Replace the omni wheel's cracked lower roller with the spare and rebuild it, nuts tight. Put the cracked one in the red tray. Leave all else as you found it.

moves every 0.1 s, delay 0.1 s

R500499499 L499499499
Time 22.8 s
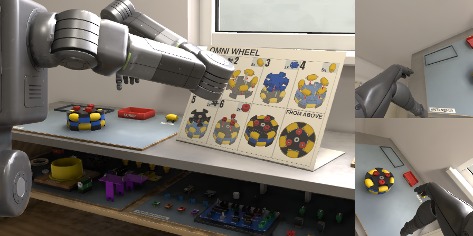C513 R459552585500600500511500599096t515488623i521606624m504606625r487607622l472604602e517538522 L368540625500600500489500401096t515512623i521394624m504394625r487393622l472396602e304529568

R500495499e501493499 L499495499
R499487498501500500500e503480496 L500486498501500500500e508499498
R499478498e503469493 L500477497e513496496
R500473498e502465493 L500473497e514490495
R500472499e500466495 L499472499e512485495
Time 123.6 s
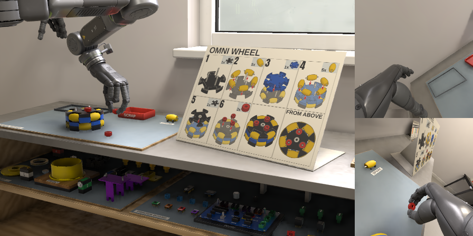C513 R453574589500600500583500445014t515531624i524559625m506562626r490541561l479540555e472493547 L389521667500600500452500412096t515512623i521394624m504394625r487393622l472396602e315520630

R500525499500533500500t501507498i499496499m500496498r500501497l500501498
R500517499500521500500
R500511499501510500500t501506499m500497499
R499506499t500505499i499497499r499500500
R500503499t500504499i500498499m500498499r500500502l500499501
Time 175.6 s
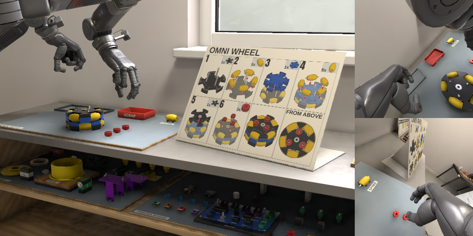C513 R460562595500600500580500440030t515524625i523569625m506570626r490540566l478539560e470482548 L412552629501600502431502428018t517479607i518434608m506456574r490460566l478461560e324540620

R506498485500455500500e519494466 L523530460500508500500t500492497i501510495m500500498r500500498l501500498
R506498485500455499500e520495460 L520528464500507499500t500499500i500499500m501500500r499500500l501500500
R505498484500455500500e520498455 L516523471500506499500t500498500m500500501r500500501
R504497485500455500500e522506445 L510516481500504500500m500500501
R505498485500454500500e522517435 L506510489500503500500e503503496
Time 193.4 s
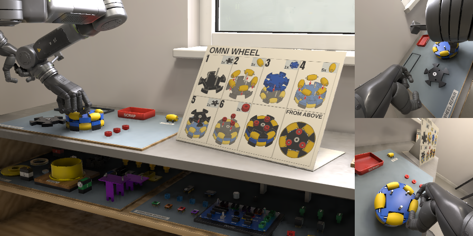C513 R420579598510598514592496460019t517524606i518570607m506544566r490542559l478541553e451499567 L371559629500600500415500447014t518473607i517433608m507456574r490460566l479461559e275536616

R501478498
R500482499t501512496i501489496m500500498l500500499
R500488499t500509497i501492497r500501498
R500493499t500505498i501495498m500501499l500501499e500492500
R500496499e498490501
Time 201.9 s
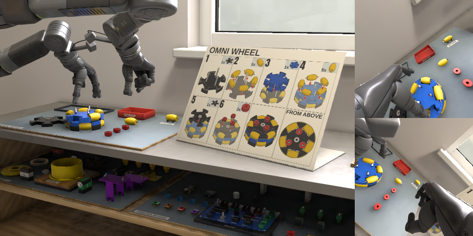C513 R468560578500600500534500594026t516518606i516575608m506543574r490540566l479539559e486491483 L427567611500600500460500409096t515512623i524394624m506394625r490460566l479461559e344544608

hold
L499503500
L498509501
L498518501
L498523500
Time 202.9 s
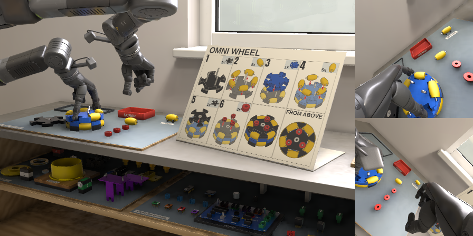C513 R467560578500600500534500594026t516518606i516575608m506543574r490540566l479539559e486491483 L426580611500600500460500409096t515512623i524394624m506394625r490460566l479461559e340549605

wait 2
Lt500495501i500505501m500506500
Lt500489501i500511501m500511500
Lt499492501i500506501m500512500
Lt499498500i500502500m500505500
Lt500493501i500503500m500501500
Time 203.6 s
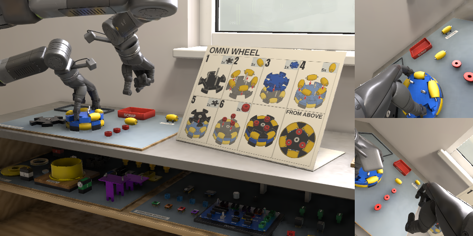C513 R467560578500600500534500594026t516518606i516575608m506543574r490540566l479539559e486491483 L426580611500600500460500409089t515506624i524401625m506402625r490460566l479461559e340549605

Lt500483502i500507501m500505500r500499498l500499498
Lt501475502i499510501m500509500r500500497l501500497
Lt501475502i499512502m500511500l501500497
Lt501475501i499514502m500513500r500500497l501499498
L499499500r500500497l500500498
Ll500500498
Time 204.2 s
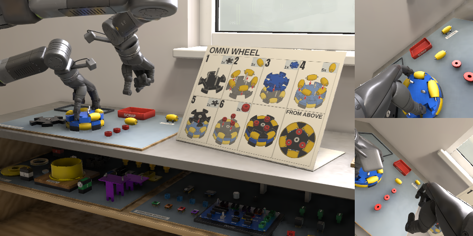C513 R467560578500600500534500594026t516518606i516575608m506543574r490540566l479539559e486491483 L426580611500600500460500409087t515504624i524402625m506402625r491460562l479460556e340549605

Lr499500497l500500498
hold
L499498500r500499497l500499498
L499497500
L499494500
L499490499t501475501r499499499l500499499
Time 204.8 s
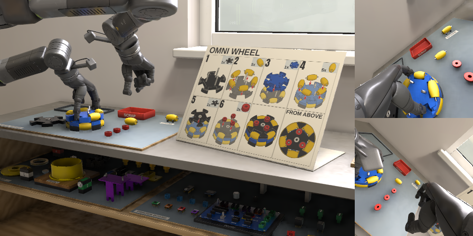C513 R467560578500600500534500594026t516518606i516575608m506543574r490540566l479539559e486491483 L426580611500600500460500409087t515504624i524402625m506402625r490459557l479459552e340549605

L499486499
L499483499
L499480500r500499499
L499479500e506490506
L499479500
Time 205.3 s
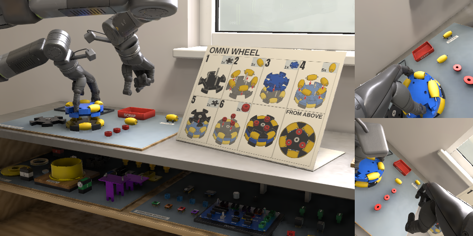C513 R467560578500600500534500594026t516518606i516575608m506543574r490540566l479539559e486491483 L426572611500600500460500408087t515504624i524402625m506402625r490458556l478458551e341547606

L499479500
L499481500
L499486499
L499491499
L499494500
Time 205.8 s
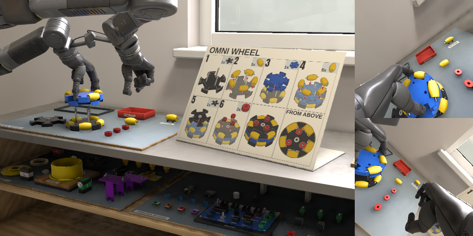C513 R467560578500600500534500594026t516518606i516575608m506543574r490540566l479539559e486491483 L426564611500600500460500409087t515504624i524402625m506402625r490458556l478458551e344543609

hold
hold
hold
L499498499
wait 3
L494498502500502500500
L488498504500504500500
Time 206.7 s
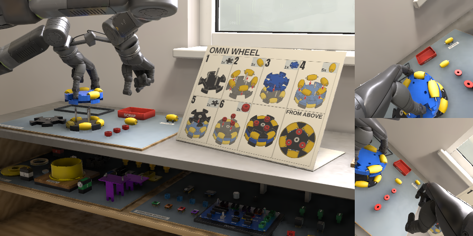C513 R467560578500600500534500594026t516518606i516575608m506543574r490540566l479539559e486491483 L426563611500600500459500409087t515504624i524402625m506402625r490458556l478458551e344543609

L479498508500508500500e475499515
L470498511499512500500e463492524
L462497515499516500500e451491526
L458497517500517500500e445494521
L455497518500518500500e440495516
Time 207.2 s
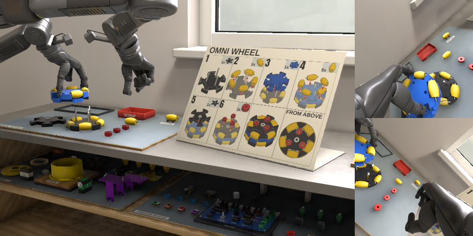C513 R467560578500600500534500594026t516518606i516575608m506543574r490540566l479539559e486491483 L412563617500600500442500419087t515504624i524402625m506402625r490458556l478458551e329541617

L456497517499519500500e440495510
L455497518499519500500e439495504
L455497518500519500500
L455497517500518500500
L456497518500518500500
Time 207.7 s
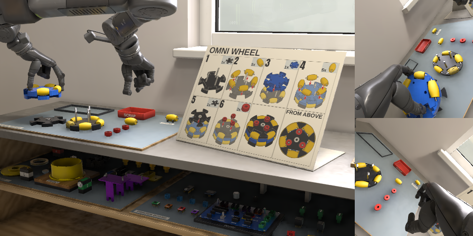C513 R467560578500600500534500594026t516518606i516575608m506543574r490540566l479539559e486491483 L389562626500600500418500443087t515504624i524402625m506402625r490458556l478458551e297538621

L456497518499518500500
L456497518499518500500
L460497516500516499500
L467497514500514499500
L478498509500510500500
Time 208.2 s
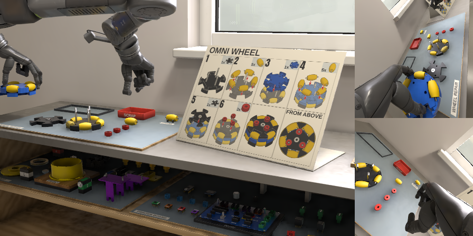C513 R467560578500600500534500594026t516518606i516575608m506543574r490540566l479539559e486491483 L367561635501600500404501472087t515504624i524402625m506402625r490458556l478458551e269527617

L487499505500506501500
L493499502
L497499501500501500500t502476501r500499499
hold
L499499500
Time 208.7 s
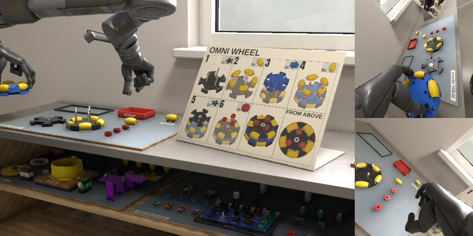C513 R467560578500600500534500594026t516518606i516575608m506543574r490540566l479539559e486491483 L362561637500600500402500480087t516504624i524402625m506402625r490457556l478458551e263523615

hold
hold
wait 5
R496500501500504500500
R491501504501510501500
R483502508501519501500 Lt500476501
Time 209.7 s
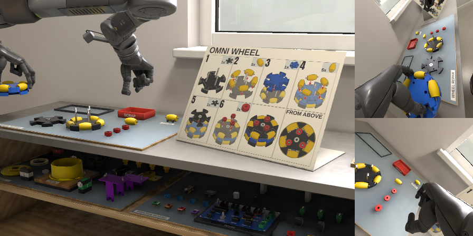C513 R466560578500600500538500592026t516518606i516575608m506543574r490540566l479539559e486491484 L362561637500600500402500480087t517504624i524402625m506402625r490457556l478458551e263523615

R476502511501527501500 L500499500
R468503515502536501500 L500499500
R464504517503542502500e493501585
R461504518503545501500
R460504518503545500500
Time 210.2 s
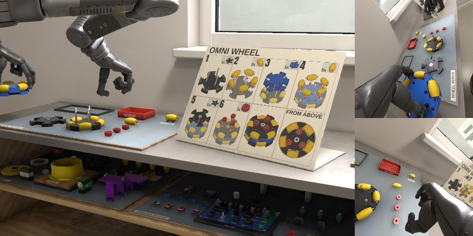C513 R451562585498600505584499555026t516518606i516575608m506543574r490540566l479539559e487491512 L362561637500600500402500480087t516504624i524402625m506402625r490457556l478458551e263524615

R459504517503545500500e464509584
R460504517503545500500e455495577
R460504518503546499500e446485571
R460504517503546499500e444481559
R462505517503545498500e445491548
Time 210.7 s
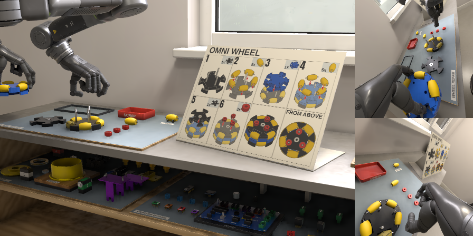C513 R430565595505599510597497476026t516518606i516575608m506543574r490540566l479539559e466491554 L362561637500600500402500479087t516504624i524402625m506402625r490457556l478458551e263523615

R465506516503545498500e449499538 Lt499476501
R472508513502540498500e462508525
R478509510502533498500e473514516
R487509504501522499500
R495506501501513500500 L501498498
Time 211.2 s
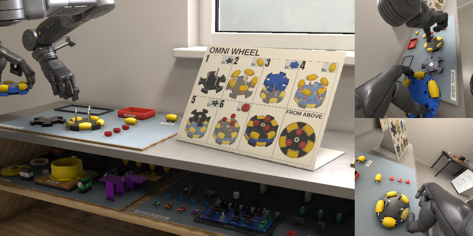C513 R415569602516598507558496419026t516518606i516575608m506543574r490540566l479539559e443492572 L362561637500600500402500479086t515504624i524402625m506402625r490457556l478458551e263523615

R499503500501507500500
hold
R500500499
R500500499500500500500
hold
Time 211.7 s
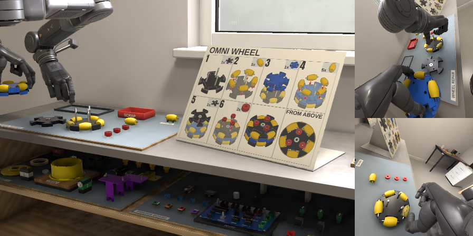C513 R414571603517598506550496414026t516518606i516575608m506543574r490540566l479539559e441495573 L362561637500600500402500480086t515504624i524402625m506402625r490457556l478458551e263524615

hold
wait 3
R502499498 Lt502476501
hold
hold
hold
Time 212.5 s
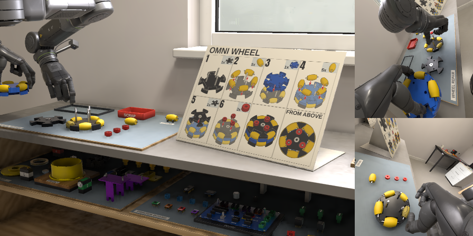C513 R415571603517598506550496414026t516518606i516575608m506543574r490540566l479539559e441495572 L362561637500600500402500480087t516504624i524402625m506402625r490457556l478458551e263524615

R501502498
R502507498
R502516498
R502523499
R501527499
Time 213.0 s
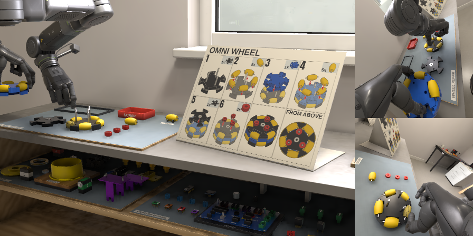C513 R415576602517598505550496414026t516518606i516575608m506543574r490540566l479539559e441497572 L362561637500600500402500480087t516504624i524402625m506402625r490457556l478458551e263524615

R501525499
R500520499
R500514499
R500508498
R500503499e500507499
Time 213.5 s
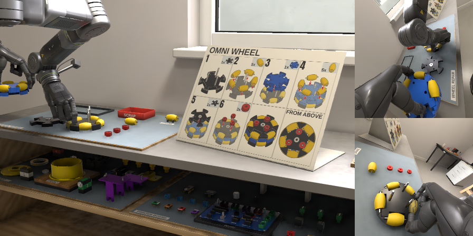C513 R416587602517598505550496413026t516518606i516575608m506543574r490540566l479539559e439505573 L362561637500600500402500480087t516504624i524402625m506402625r490457556l478458551e263524615

hold
R501501499
Lt500476501
hold
Rt500502500i500497500
Rt501507500i501492500
Rt500506501i500499500
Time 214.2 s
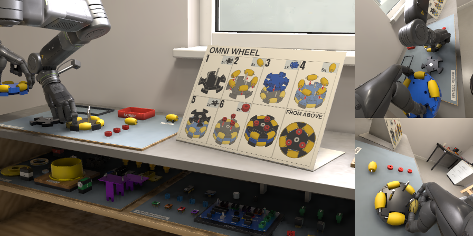C513 R415587603517598506550497414025t516519606i516575608m506543574r490540566l479539559e439506573 L362561637500600500402500480087t516504624i524402625m506402625r490457556l478458551e263524615

Rt500504500i500497499m500500499r500500499l500500499
Rt500506499i501494497m500500497r500500497l500500497
Rt501509497i502490496
Rt501508498m500500497r500500497l501501497
Rt501511497i502490496m500500497r500500497
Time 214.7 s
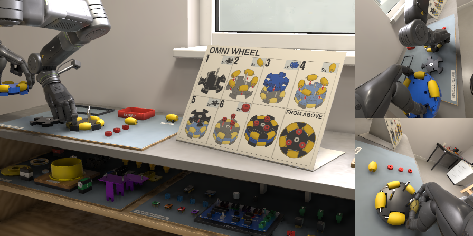C513 R415588603517598506550497414018t517524606i517570607m506543571r490540563l479539557e439506573 L362561637500600500402500480087t516504624i524402625m506402625r490457556l478458551e263524615

Rm500500497l501501498
Ri501489497m500500497r500500497l500500498
Rm500500497l500500498
Rm500500497r500501497l500500498
R501500498
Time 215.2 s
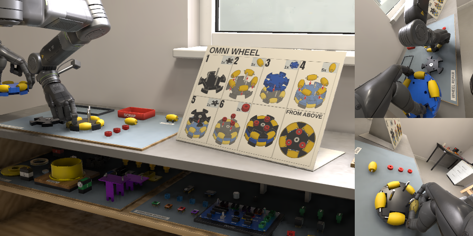C513 R416587603517598506550497414018t517524606i517570607m506543566r490540559l479540553e439506573 L362561637500600500402500480087t516504624i524402625m506402625r490457556l478458551e263524615

R500499498m500501498l500501498
R500497498
R500495498m500501498r500501499
R501491498t500508497i501493497l500501499
R500486498t500505498i501496498
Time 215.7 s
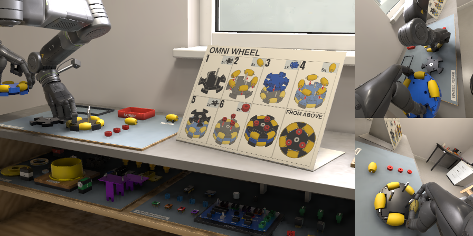C513 R415586602517598506550496414019t517524607i517570608m506545563r490541557l478541551e439506573 L362561637500600500402500480087t516504624i524402625m506402625r490457556l478458551e263524615

R500480499r499501499
R501476499
R501473499r500502499
R500474499
R500480499
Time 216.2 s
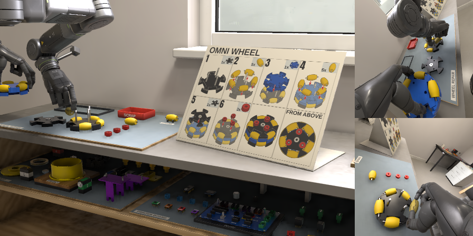C513 R415575602517598506550496414019t517524606i517570608m506545563r490543556l478542550e442499572 L362561637500600500402500480087t516504624i524402625m506402625r490457556l478458551e263524615

R500487499e498486501
R500493499e496488502
R500496499e497491501
Re498496501
hold
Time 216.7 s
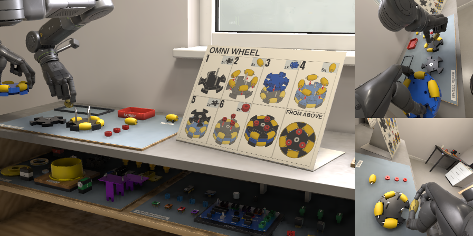C513 R415570602517598506550496414019t517524606i517570608m506545563r490544556l478542550e442493572 L362561637500600500402500480087t516504624i524402625m506402625r490457556l478458551e263523615

hold
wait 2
R504497502500499500500
R509495506500496500500
R518495514501492500500
R526496522501487500500
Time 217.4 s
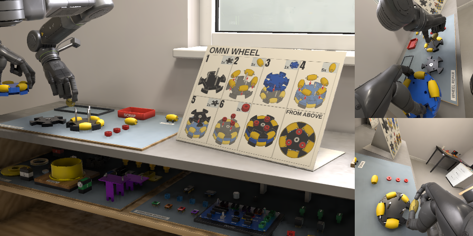C513 R417570604517598506552496415019t517524606i517570608m506545563r490544556l478542550e442492572 L362561637500600500402500480087t516504624i524402625m506402625r490457556l478458551e263524615

R534497529500484500500
R538498533500481500500t501506499i501494498
R541499535501480500500t501507498i501493497
R540498535501480500500t501508498i501492497
R541498535501480500500t500509497i501491497
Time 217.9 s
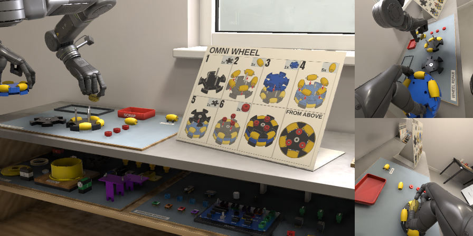C513 R434569620514598511575497434018t517524607i517570608m506545563r490544556l478542550e444490571 L362561637500600500402500480087t516504624i524402625m506402625r490457556l478458551e263524615

R540498535501480500500t500510496i501490496
R541499535501480500500t501511496i502489496e506510497
R539501534501480500500t501512496
R534506528501481500500
R526510522501483500500
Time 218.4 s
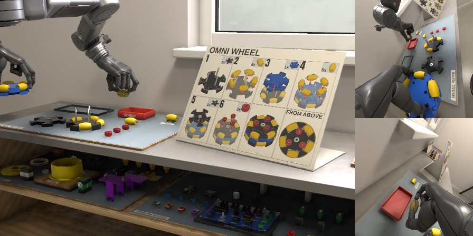C513 R455569639508599514593497464018t517524607i517570608m506545563r490544556l478542550e446493570 L362561637500600500402500479087t516504624i524402625m506402625r490457556l478458551e263524615

R515511513501487500500
R506509505501492500500e504511497
R502506501501496500500t500510496i501490496e504510497
R501504499t500507498i500493498e503508497
Rt500505498i500494498
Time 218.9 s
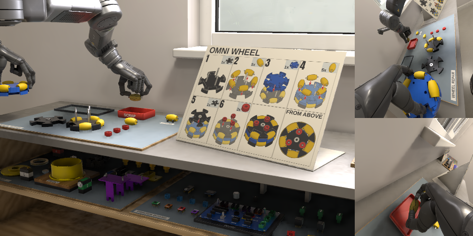C513 R462574646505599516599498483018t517524607i517570608m506545563r490544556l478542550e447499569 L362561637500600500402500480087t516504624i524402625m506402625r490457556l478458551e263523615

hold
hold
hold
Lt499476501i498514501m501513500
hold
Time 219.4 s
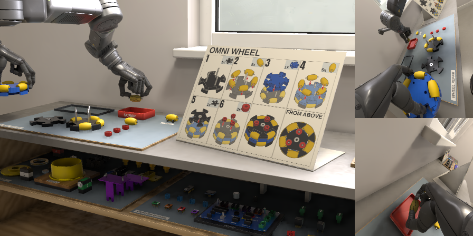C513 R462574646505598517599498484019t517524607i517570608m506545563r490544556l478542550e448499569 L362561637500600500402500480087t516504624i524402625m506402625r490457556l478458551e263524615

hold
R501504499
R501510498
R501518498
R501523498
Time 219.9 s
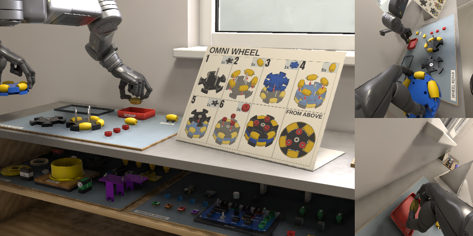C513 R462578646505598517599498484019t517524607i517570608m506545563r490544556l478542550e447501569 L362561637500600500402500480086t515504624i523403625m507402625r490457556l478458551e263524615

R501521498
R501514499
R500507499 Lt502476501
R500504498
hold
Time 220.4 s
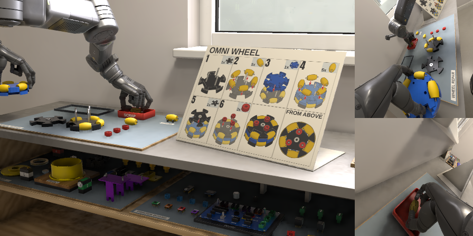C513 R462586646505598517599498484019t517524607i517570608m506545563r490544556l478542550e445507570 L362561637500600500402500480086t515504624i523403625m507403625r490457556l478458551e263524615

R501499499
R500499499
hold
hold
hold
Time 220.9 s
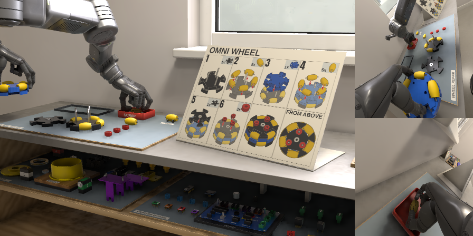C513 R463587646505598517599498483019t517524606i517570608m506545563r490544556l478542550e444508570 L362561637500600500402500480087t516504624i523403625m507403625r490457556l478458551e263524615

Rt500503499i501497499
R500498499t500500501i500499500
Rt500499500i500501500
R500497499t500498500i500502500
R501497498t500497500i500503500
R501496498t499496500i499505500m500499504r500499502l500499501
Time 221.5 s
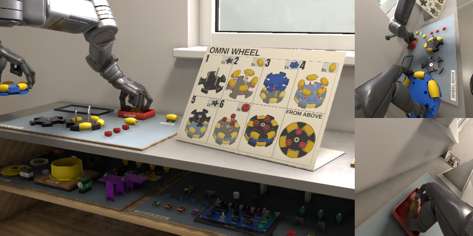C513 R462586646505598517599498484021t517522607i517571608m506545563r490544556l478542550e444507570 L362561637500600500402500480087t516504624i523403625m507403625r490457556l478458551e263524615

Rm500500506r500498506l501498505
Rm500500506r500498504l500498504
Rm500500506r500497504l501498506
Rm500499505r500498504
Ri500499500m500499504r500499505l501500504
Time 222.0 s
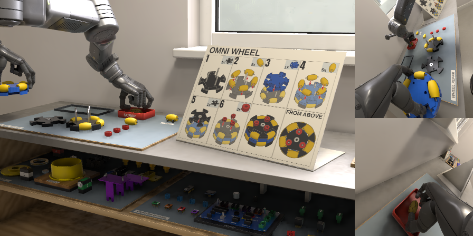C513 R463585646505598517599498483026t516519607i516576608m506544571r490540561l479539557e445507570 L362561637500600500402500480087t516504624i523403625m507403625r490457556l478458551e263524615

R500496499t500503499i500496499r500501503
R500491499t500501500i500498500m500500501r500501502
R502484498t501504499i501496498m500500499r500501500
R504479496t501500500i500501500m500501500r500500501
R512478491500503500500t500499500i500501500 Li500513502m499512500
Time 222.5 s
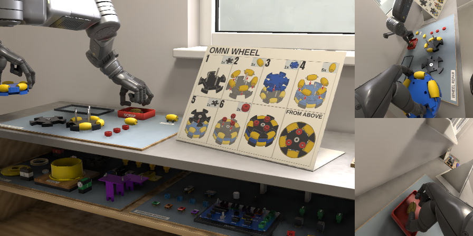C513 R463581646505598517599498484021t517522606i517572607m506543573r490541565l479539559e446505569 L362561637500600500402500480087t516504624i523403625m507403625r490457556l478458551e263524615

R521481486500506500500m500500501
R531487479500509500500
R539492474500511500500
R544497470500512500500
R544501471500512500500
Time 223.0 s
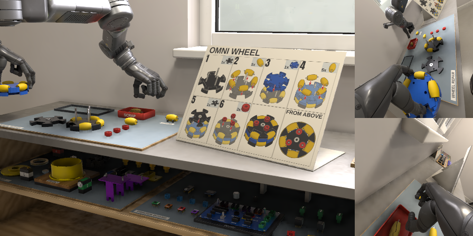C513 R478574636508598516595497470023t516520606i517574607m506543574r491540566l479539559e455499564 L362561637500600500402500480087t516504624i524403625m506403625r490457556l478458551e263524615

R537504475500511499500
R530505480500510499500
R518505487500507500500
R510504493500504500500
R503503497
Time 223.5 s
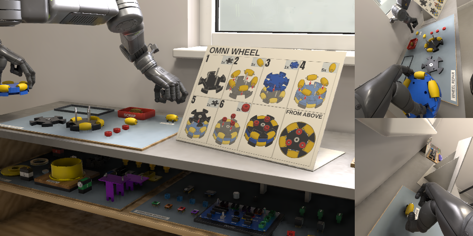C513 R494577626511598514589497454023t516520606i517574607m506543574r491540566l479539559e462500558 L362561637500600500402500480087t516504624i524403625m506403625r490457556l478458551e263524615

R501501498500501499500
hold
hold
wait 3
R500503498
R499508497500499501500
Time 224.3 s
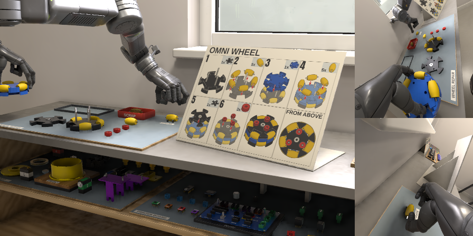C513 R494578626512598514588496453023t516520606i517574607m506543574r491540566l479539559e462501558 L362561637500600500402500480087t516504624i524403625m506403625r490457556l478458551e263523615

R499515497
R500519497
R500519497
R500514498
R500508499
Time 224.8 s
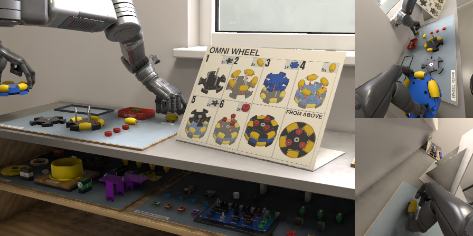C513 R494587625511598514589497454023t516520606i517574607m506543574r491540566l479539559e461506559 L362561637500600500402500480087t516504624i524403625m506403625r490457556l478458551e263524615

R499504499
hold
R500500499
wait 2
Rt501505501i501496501
Rt501509501
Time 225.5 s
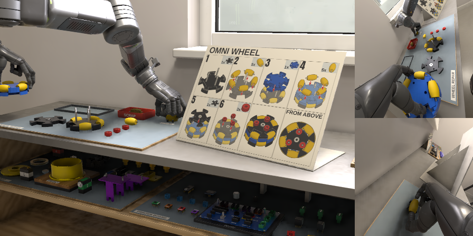C513 R494588625511598514589497454023t516520606i517574607m506543574r491540566l479539559e460508559 L362561637500600500402500480087t516504624i524403625m506403625r490457556l478458551e263524615

Ri500495500
Rt500499499i500498499
Rt500502498i500494497m500500498r500500498l500500498
Rt501507497i502490496m500500497r500500497
Rt501510498i502490497m500500497l500500497
